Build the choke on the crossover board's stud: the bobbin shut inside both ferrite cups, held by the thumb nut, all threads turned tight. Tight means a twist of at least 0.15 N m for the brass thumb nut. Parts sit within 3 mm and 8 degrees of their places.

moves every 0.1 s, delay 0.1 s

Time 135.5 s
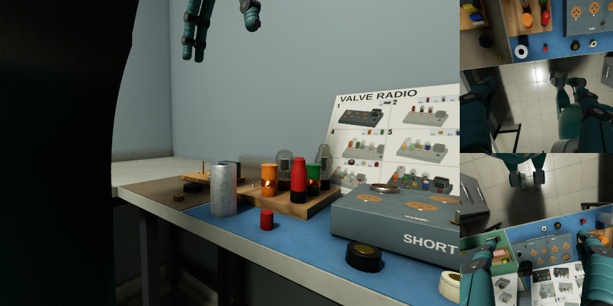C506 R545459280500600499439501579126t500425646i512574647m488574647e584420220 L494466336500600501561500420126t500575645i512426647m488426647e423424322 E553506

hold
B501501502
B503502508
B506505517
B509508526
B512510534
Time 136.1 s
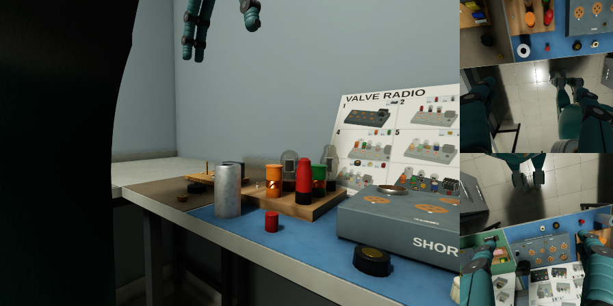C506 R545459280500600500439500579126t500425646i512574647m488574647e584420222 L494466336500600501561501421126t500575645i512426647m488426647e422424322 E553506

B515512542
B517515549
B519517556
B521519562
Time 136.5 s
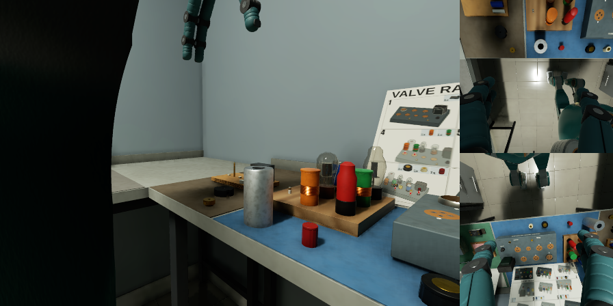C506 R545459280500600500439500579126t500425646i512574647m488574647e584420224 L494466336501600501561500421126t500575645i512426647m488426647e420424322 E553506

B523520568
B525522572
B526523576
B527524579
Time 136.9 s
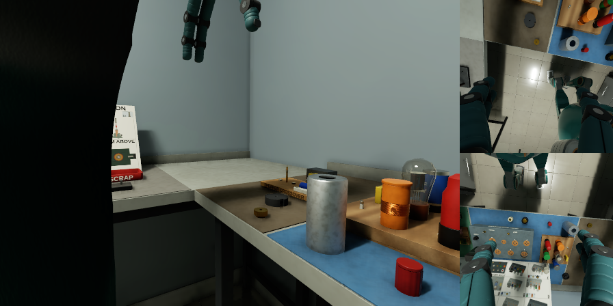C506 R545459280500600499439501579126t500425646i512574647m488574647e584420220 L494466336501600501561500421126t500575645i512426647m488426647e423424322 E553506

B527525581
B528526582
B528526582
B528525582
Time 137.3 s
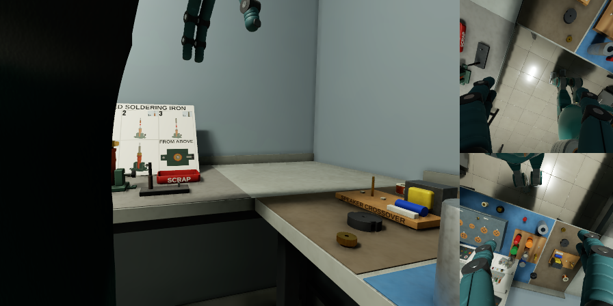C506 R545459280500600499439501579126t500425646i512574647m488574647e584420220 L494466336501600501561500421126t500575645i512426647m488426647e423424322 E553506

B527525580
B526524578
B525523574
B524521570
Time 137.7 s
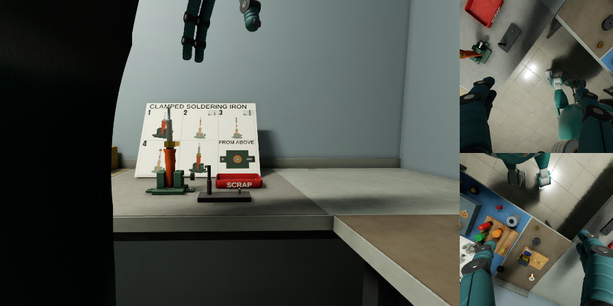C506 R545459280500600499439501579126t500425646i512574647m488574647e584420225 L494466336501600501561500421126t500575645i512426647m488426647e420424322 E553506

B522520565
B520518560
B518516553
B516513546
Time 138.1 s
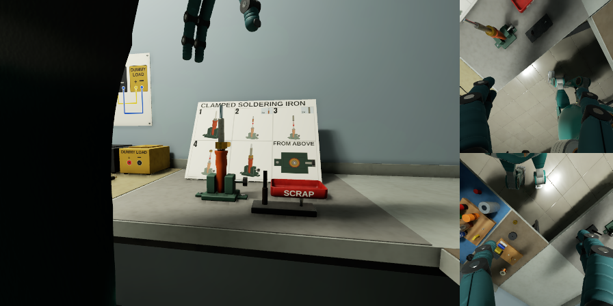C506 R545459280500600499439501579126t500425646i512574647m488574647e584420223 L494466336501600501561500421126t500575645i512426647m488426647e421424322 E553506

B514511538
B511509531
B508507523
B505504514
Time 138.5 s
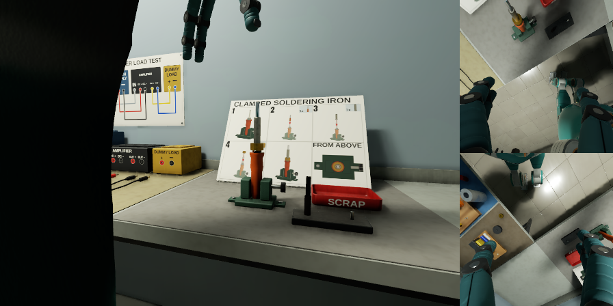C506 R545459280500600499439501579126t500425646i512574647m488574647e584420221 L494466336501600501561500421126t500575645i512426647m488426647e422424321 E553506

hold
hold
hold
hold
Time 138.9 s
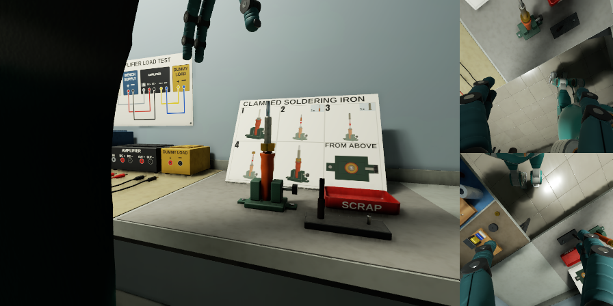C506 R545459280500600499439501579126t500425646i512574647m488574647e584420220 L494466336501600501561500421126t500575645i512426647m488426647e423424322 E553506

hold
hold
hold
E498500
E486501
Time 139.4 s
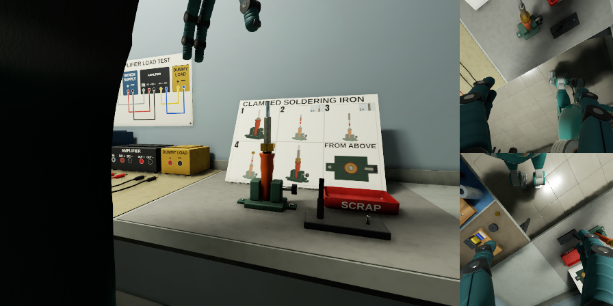C506 R545459280500600499439501579126t500425646i512574647m488574647e584420220 L494466336501600501561500421126t500575645i512426647m488426647e423424322 E553506

E462503
E432505
E401507
E374509
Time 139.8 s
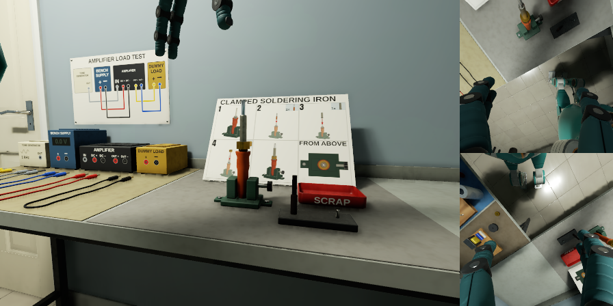C506 R538459286500600499429501571126t500425646i512574647m488574647e584419231 L480466334500600501571500429126t500575645i512426647m488426647e411424311 E545506

E354511
E342512
E339512
E346511
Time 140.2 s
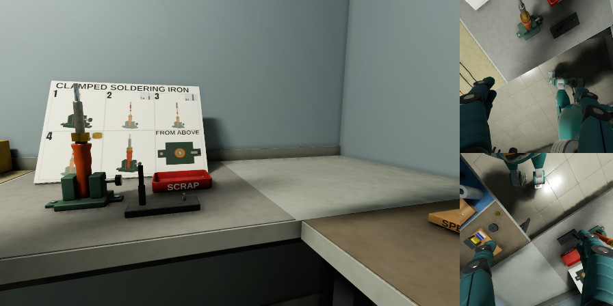C509 R492457297501600500401501511126t500425646i512574647m488574647e562418283 L417465298500600501599500489126t500575645i512426647m488426647e377423237 E507509

E362510
E385508
E415506
E448504
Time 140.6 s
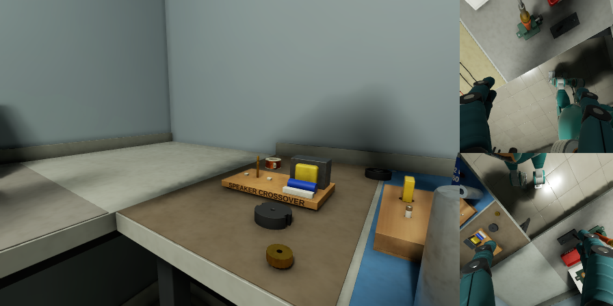C512 R454456281501600500411501454126t500425646i512574647m488574647e520417308 L390464241499600501589500545126t500575645i512426647m488426647e391422168 E473511

hold
hold
hold
hold
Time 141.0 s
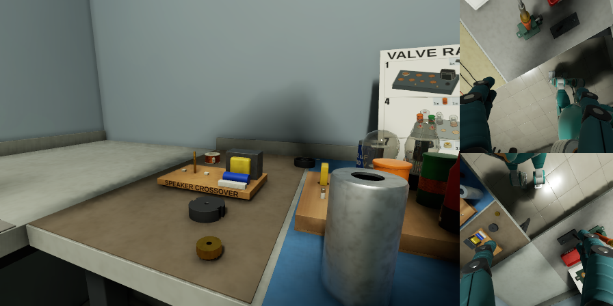C512 R447456275501600500418501443126t500425646i512574647m488574647e510417310 L389464227499600501583500556126t500575645i512426647m488426647e400422155 E466512

hold
hold
R505504506500499500500t500503500i500497500m500497500
R512508514500497500500t500512500i500489500m500489500
R521514525500495500500i500488500m500488500
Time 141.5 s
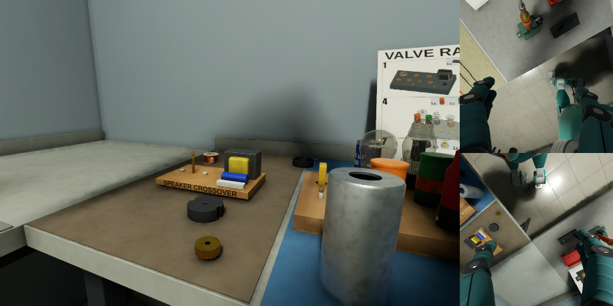C512 R450458277501600500419501441123t500429646i512570647m488570647e512418313 L389464226499600501582500557126t500575645i512426647m488426647e400422154 E466512

R528519534500493500500t500510499i500489499m500489499
R533522540500492500500t500507499i500490499m500490499e540517530
R536523543500492500500t500506500i500489500m500489500e545518528
R537523544500492500500t500506500i500488500m500488500e547521525
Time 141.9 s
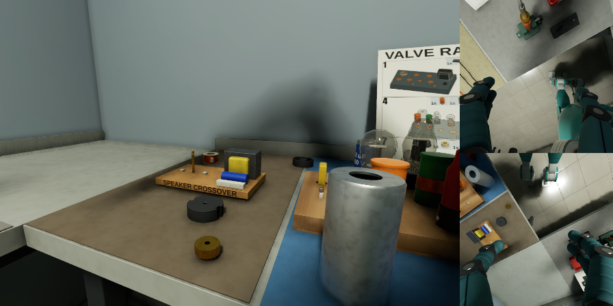C512 R461466291500600500425500434099t500440645i512557646m488557646e523424323 L389464226499600501582500557126t500575645i512426647m488426647e400422154 E466512

R537522545500491500500t500506500i500494500m500494500e548522521
R538522545500491499500t500507500i500495500m500495500
R538521545501491499500t500508500i500497500m500497500
R538522545501491500500t500500501i500496500m500496500
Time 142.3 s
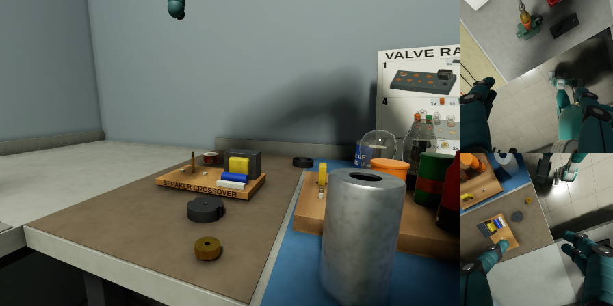C512 R480477313500600500436500423082t500449646i512548647m488548647e549436333 L389464226499600501582500557126t500575645i512426647m488426647e400422154 E466512

R537521545500491500500t500509501i500488500m500488500e548519502
R537521545500492500500t500503500i500499500m500499500e545515497
R537522544501492500500t500507499i500496500m500496500e542513494
R538523544501491499500t500500499i500505500m500505500
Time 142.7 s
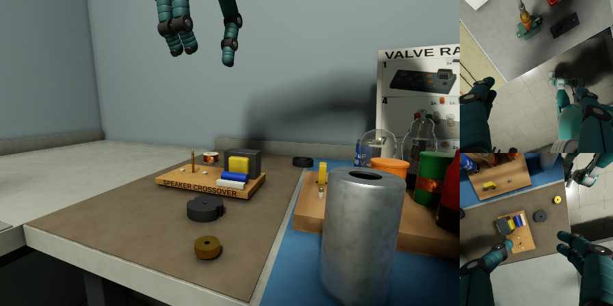C512 R494485330500600499445499417071t500454646i512542647m488542647e565442333 L389464226499600501582500557126t500575645i512426647m488426647e400422154 E466512

R538524544501491499500
R537524544500491500500t500498500
R536525544500491500500
R536526544501491500500
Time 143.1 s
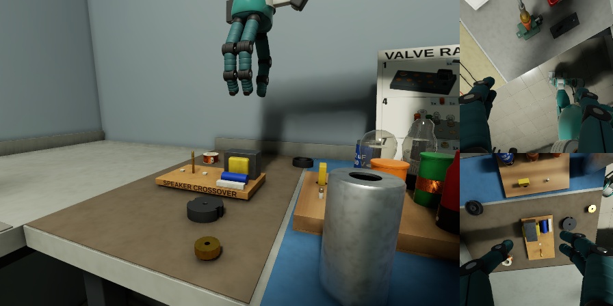C512 R513497351500600499458499409075t500453646i512545647m488545647e583449329 L389464226499600501582500557126t500575645i512426647m488426647e400422154 E466512

R536526543501491500500
R536527543501491500500
R535529543501491500500
R535530542501491500500e504505499
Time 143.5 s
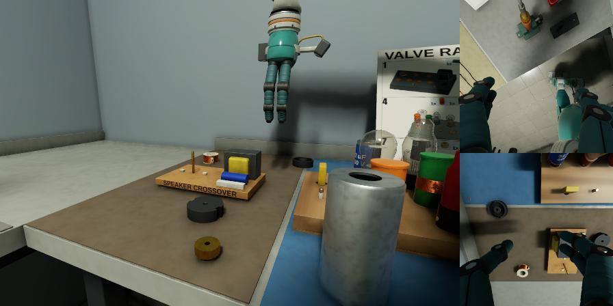C512 R527507367500600499468499405075t500453646i512546647m488546647e588451326 L389464226499600501582500557126t500575645i512426647m488426647e400422154 E466512

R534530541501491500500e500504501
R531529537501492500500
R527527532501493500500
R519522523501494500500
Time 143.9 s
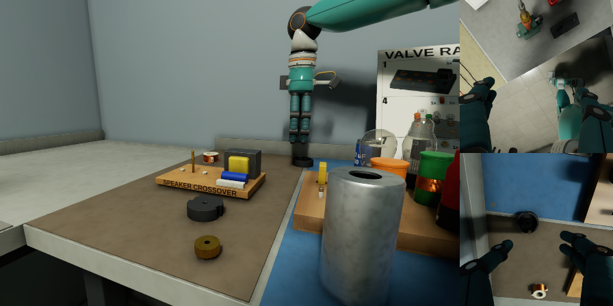C512 R543521386500600499482499402075t500453646i512546647m488546647e588455327 L389463226499600501582500557126t500575645i512426647m488426647e400422154 E466512

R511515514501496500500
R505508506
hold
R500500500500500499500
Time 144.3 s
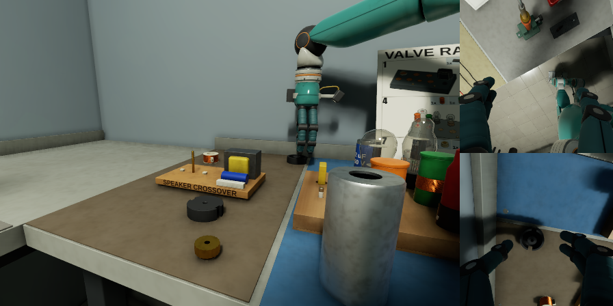C512 R546526390499600500485500401075t500453646i512546647m488546647e587457328 L389463226499600501582500557126t500575645i512426647m488426647e400422154 E466512

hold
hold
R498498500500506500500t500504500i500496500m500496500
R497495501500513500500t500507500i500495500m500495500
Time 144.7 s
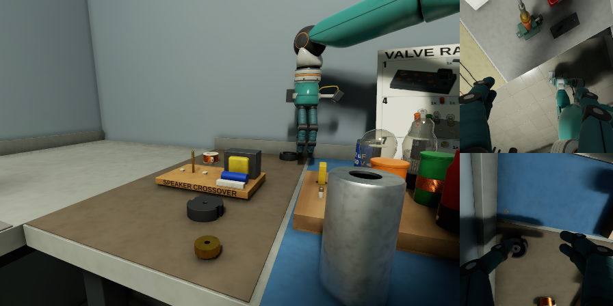C512 R546525390500600500482500402074t500454646i512545647m488545647e587457329 L389463226499600501582500557126t500575645i512426647m488426647e400422154 E466512

R493491501500522500500t500503500i500497500m500497500
R490489502500530501500t500508500i500494500m500494500
R487490506500537501500t500499500i500501500m500501500
R486494510499542500500i500501500m500501500
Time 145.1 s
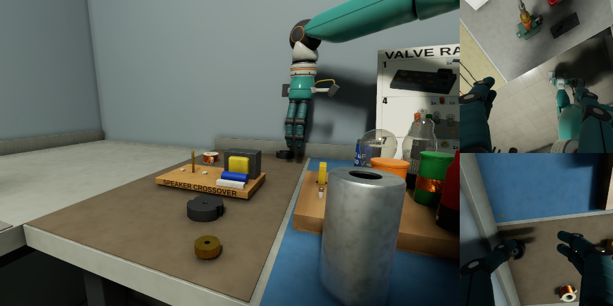C512 R542521391500600500443500418062t500461646i512540647m488540647e584457330 L389463226499600501582500557126t500575645i512426647m488426647e400422154 E466512

R489501514499544500500i500502500m500502500e481503510
R494506517500543500500e481503510
R499509515500539500500
R502511510500533500500
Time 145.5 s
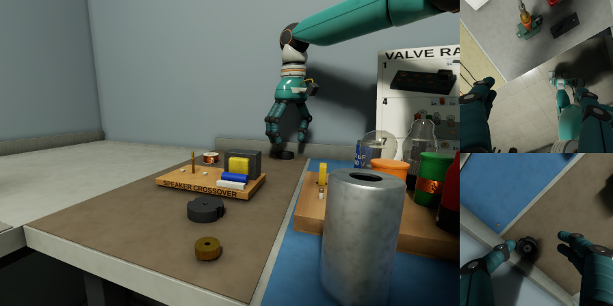C512 R539523397500600500408500461067t500457646i512542647m488542647e578458333 L389464226499600501582500557126t500575645i512426647m488426647e400422154 E466512

R502510506500524500500
R501507503500515500500
R500503501500507500500
R500501500
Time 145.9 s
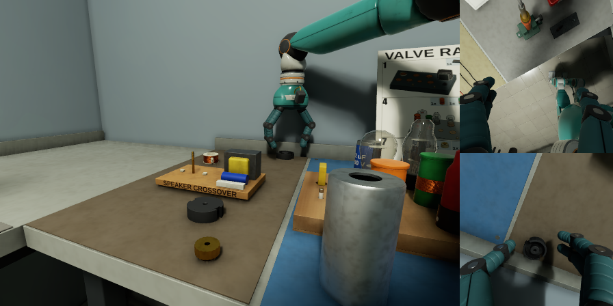C512 R539526399500600500400500492067t500457646i512542647m488542647e576460334 L389464226499600501582500557126t500575645i512426647m488426647e400422154 E466512

hold
R501500500500500500500
R501500500501501500500
R500500503503503500500
R500499506506505500500
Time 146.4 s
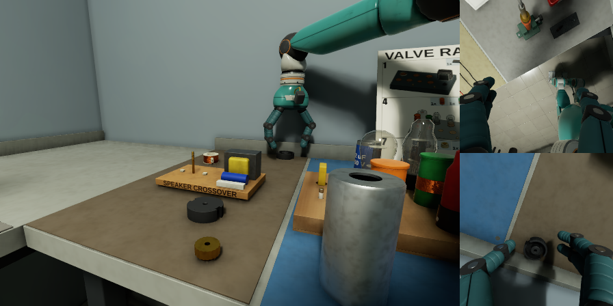C512 R539526399500600501400500493067t500457646i512542647m488542647e576460334 L389464226499600501582500557126t500575645i512426647m488426647e400422154 E466512

R500499509509507500500
R501499511511509501500
R501500510510508501500
R500499507507505500500
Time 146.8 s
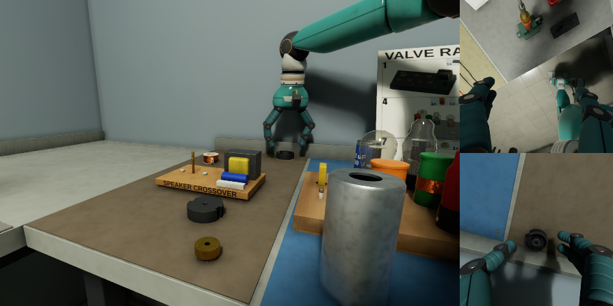C512 R540526404501599514400500505067t500457646i512542647m488542647e580459333 L389464226499600501582500557126t500575645i512426647m488426647e400422154 E466512

R499500503
R500500501501501500500
R500500500
hold
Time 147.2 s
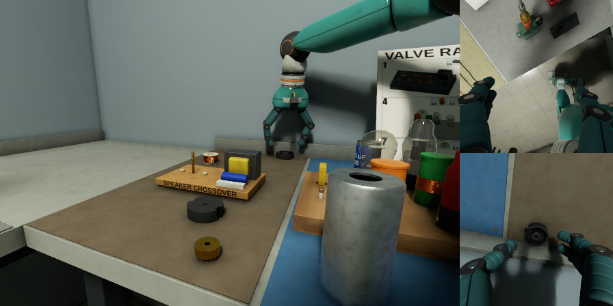C512 R540526405501598519400500508067t500457646i512542647m488542647e580459333 L389464226499600501582500557126t500575645i512426647m488426647e400422154 E466512

R500500500t500504500i500496500m500496500
R500505501t500505500i500495500m500495500
R501511502t500505500i500495500m500495500
R501516503t500505500i500495500m500495500
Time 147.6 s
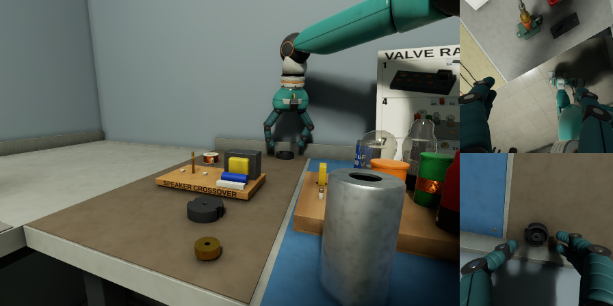C512 R540527405501598519400500508060t500461646i512539647m488539647e580459333 L389464226499600501582500557126t500575645i512426647m488426647e400422154 E466512

R501517503t500505500i500495500m500495500
R500513502t500505500i500495500m500495500
R500507501t500505500i500495500m500495500
R500503501t500505500i500495500m500495500
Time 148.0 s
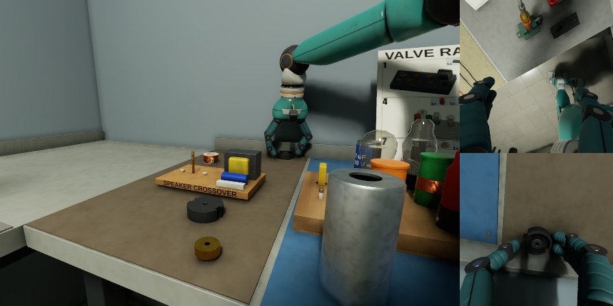C512 R540534406501598519400500508049t500467646i512533647m488533647e579462334 L389464226499600501582500557126t500575645i512426647m488426647e400422154 E466512

Rt500505500i500495500m500495500
R500500500t500501500i500495500m500499500
Rt500503499i500498499m500498499
Rt500508498i500495499m500494499
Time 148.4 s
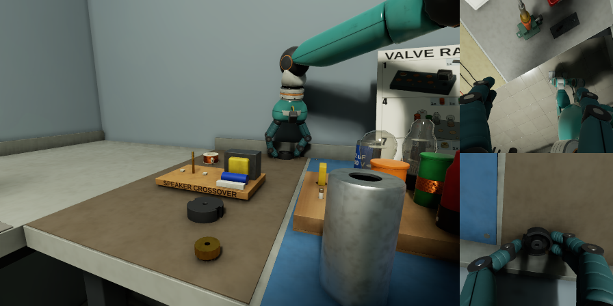C512 R540534406501598519400500508044t500469646i512530647m488531647e578462334 L389464226499600501582500557126t500575645i512426647m488426647e400422154 E466512

Rt500514496i500492498m500490498
Rt500515496i500490498m500490498
Rm500489498
R500498500i500489498
R499492499e500493499 Le500500501
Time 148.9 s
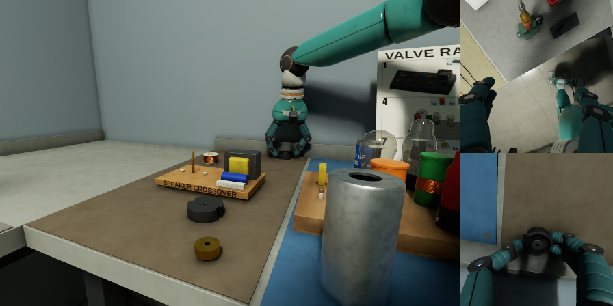C512 R540534406501598519400500508042t500470645i512530647m488530646e578463334 L389464226499600501582500557126t500575645i512426647m488426647e400422154 E466512

R496485496500499500500
R486478488500496500500
R476474480500494500500
R467471472500492500500
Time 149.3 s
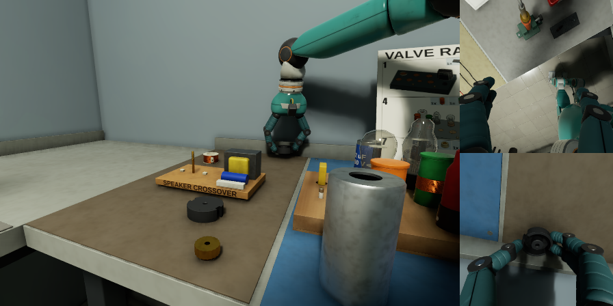C512 R536527403501598519400500504042t500470645i512529647m488530647e580458332 L389464226499600501582500557126t500575645i512426647m488426647e400422154 E466512

R461471467500490500500
R457474463500490500500
R455479462500490500500e491491502
R454485461500490500500e486491504
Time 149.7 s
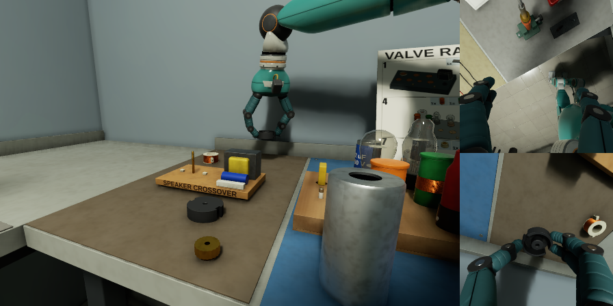C512 R518515388498598519400500490042t500470645i512529647m488530647e578454332 L389464226499600501582500557126t500575645i512426647m488426647e400422154 E466512

R453491460500490500500
R452497459499489500500
R453500460499489500500
R456504463499491500500
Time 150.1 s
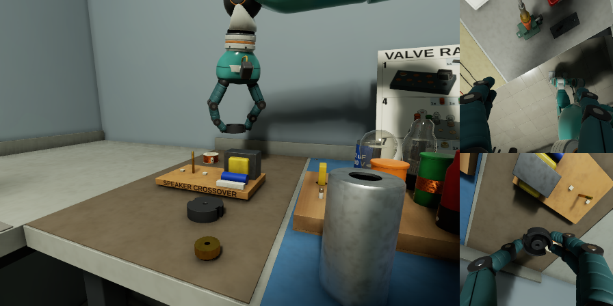C512 R498512371495598519403500474042t500470645i512529647m488530647e569453335 L389464226499600500582500557126t500575645i512426647m488426647e400422154 E466512

R462506468500492500500e473502507
R472507477500494500500e481499504
R483507486500496501500
R492505493
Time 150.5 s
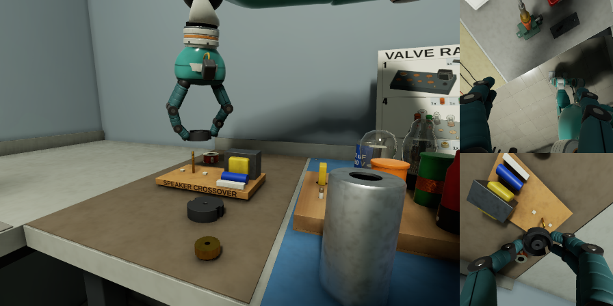C512 R484514360494598518406501465042t500470645i512529647m488530647e561453337 L389464226499600501582500557126t500575645i512426647m488426647e400422154 E466512

R498502498499499500500
hold
R500500500
R500500499
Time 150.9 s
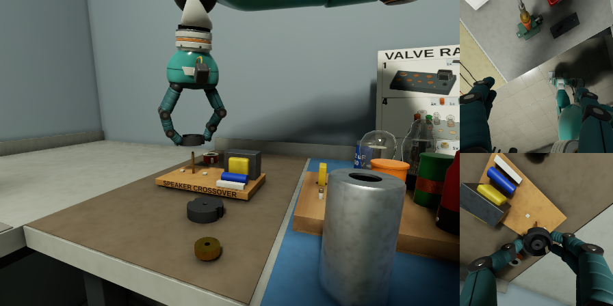C512 R482516358493598517407500463042t500470645i512529647m488530647e560454338 L389464226499600501582500557126t500575645i512426647m488426647e400422154 E466512

R501502498500499500500
R502503496
R502504496500499500500
R501505497
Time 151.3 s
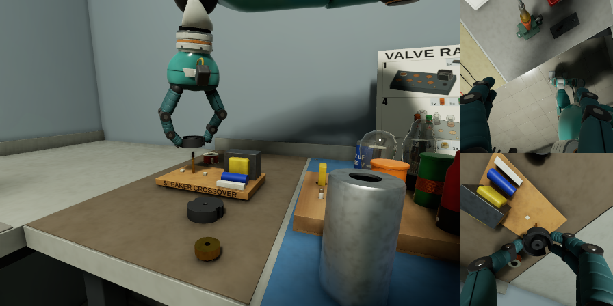C512 R483517357493598517407500462042t500470645i512529647m488530647e561454338 L389464226499600501582500557126t500575645i512426647m488426647e400422154 E466512

R501506499500499500500
R501507500
R500509500
R500512500
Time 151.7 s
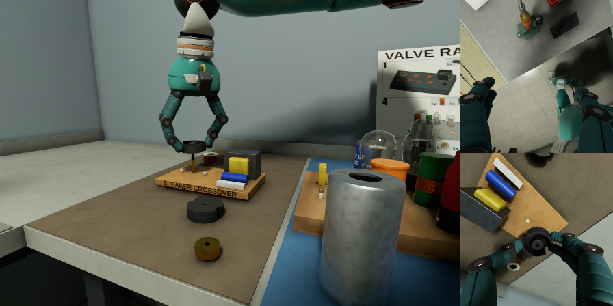C512 R483520356493598517408500461042t500470645i512529647m488530647e561456338 L389464226499600501582500557126t500575645i512426647m488426647e400422154 E466512

R500515500
R500516500
R500516500
R500514500
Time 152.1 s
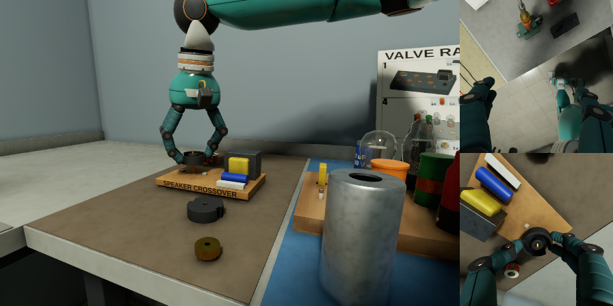C512 R483526356493598517408500461042t500470645i512529647m488530647e560459338 L389464226499600501582500557126t500575645i512426647m488426647e400422154 E466512

R500510500
R500507500
R500504500
hold
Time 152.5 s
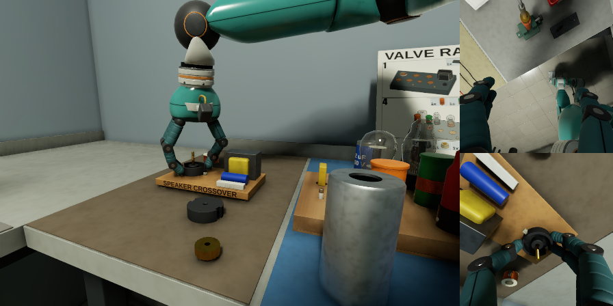C512 R483530356493598517408500461042t500470645i512529647m488530647e560460339 L389464226499600501582500557126t500575645i512426647m488426647e400422154 E466512

hold
R500500500t500507499i500495499m500494499
Rt500499500i500499500m500499500
R500499500t500499500i500502500m500502500
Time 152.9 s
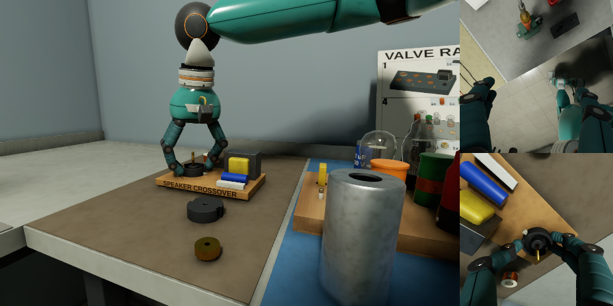C512 R483530356493598517408500461043t500469646i512529647m488530647e560460339 L389464226499600501582500557126t500575645i512426647m488426647e400422154 E466512

R500497500t500498500i500503500m500503500
R500491500499500499500t500497500i500504500m500504500
R500483502497500499500t500494500i500506500m500506500
R500481508496501499500m500504500
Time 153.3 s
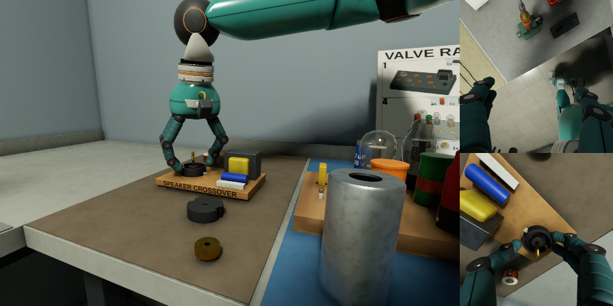C512 R483526357493599515408500461051t500466645i512533647m488534647e560459338 L389464226499600501582500557126t500575645i512426647m488426647e400422154 E466512

R500481517496503499500
R502481530496504498500
R504482542496505498500e487495500
R506492551496507499500e483499502
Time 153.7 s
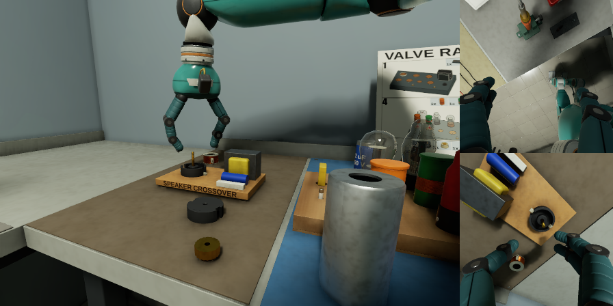C512 R483519366496599510406500466057t500462645i512537647m488536647e558457339 L389464226499600501582500557126t500575645i512426647m488426647e400422154 E466512

R508502555496507499500
R508511552496507499500
R507516544496506499500
R504514531497504498500
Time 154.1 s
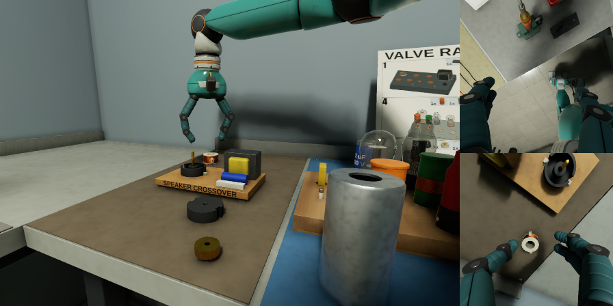C512 R487521390498600502403499476057t500462645i512537647m488536647e544461340 L389464226499600501582500557126t500575645i512426647m488426647e400422154 E466512

R502512519498503498500
R501507509
hold
R500500500500500500500
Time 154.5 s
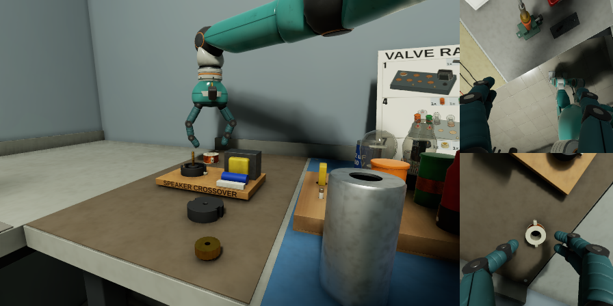C512 R488524395500600500402500479057t500462645i512537647m488536647e538464340 L389464226499600501582500557126t500575645i512426647m488426647e400422154 E466512

hold
hold
R501509500t500504500i500496500m500496500
R502516500t500505500i500495500m500495500
R502519500t500505500i500495500m500495500
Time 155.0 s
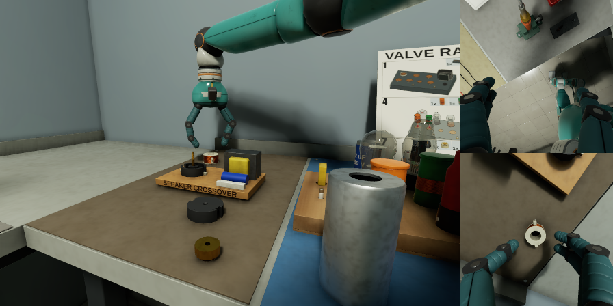C512 R488527395500600500402500479054t500464645i512535647m488535647e538466340 L389464226499600501582500557126t500575645i512426647m488426647e400422154 E466512

R501517500t500505500i500495500m500495500
R500511499t500505500i500495500m500495500
Rt500505500i500495500m500495500
Rt500505500i500495500m500495500
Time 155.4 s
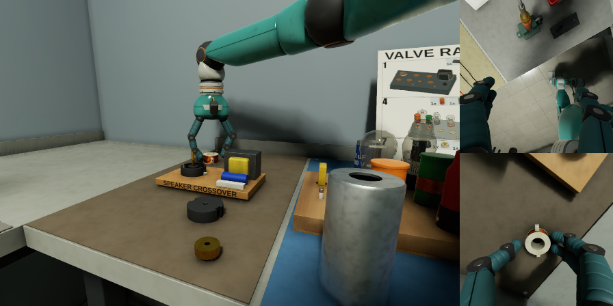C512 R488532395500600500402500479044t500469646i512530647m488530647e538468340 L389464226499600501582500557126t500575645i512426647m488426647e400422154 E466512

Rt500505500i500495500m500495500
Rt500505500i500495500m500495500
Rt500501500i500495500m500499500
Rt500503499i500498499m500497499
Rt500507497i500495498m500494498
Rt500512496i500493497m500491497
